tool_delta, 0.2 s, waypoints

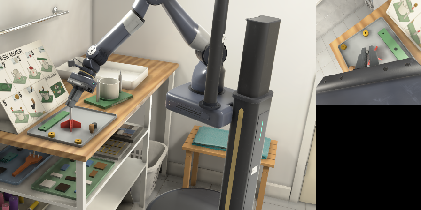R -300 659 1575, -40 77 -51, -79 -1 61, 9. Base. Camera 769, 2 38 93, 100 -7 0

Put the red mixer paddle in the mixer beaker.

R498502475500500500491 B500500500
